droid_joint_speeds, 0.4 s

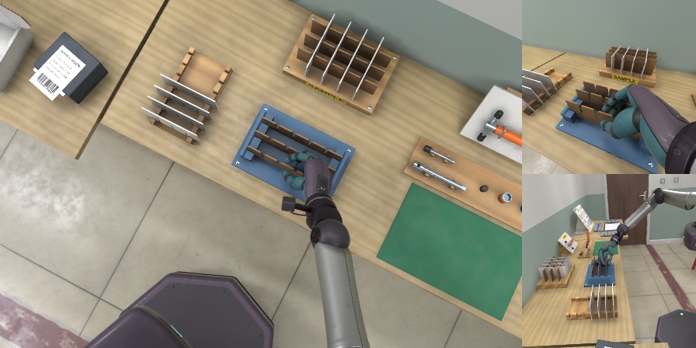R joints 40 85 62 96 -56 11 12, 555 206 73, -22 55 -80, 90 44 5, 13, tips 15 32 125, 24 61 126, 6 58 123, -10 39 64, -22 39 59. Torso joints 746. Camera 383 78 1389, 8 12 -99, 77 -64 -1

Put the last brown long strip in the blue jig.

[-0.07, -0.32, 0.04, 0.12, 0.12, -0.02, 0.20, 0.80, 0.000, 0.000, 0.000, 0.000, 0.000, 0.000, 0.001, 0.005, 0.001, 0.001, 0.001, 0.006, 0.000, 0.000, 0.000, 0.000]
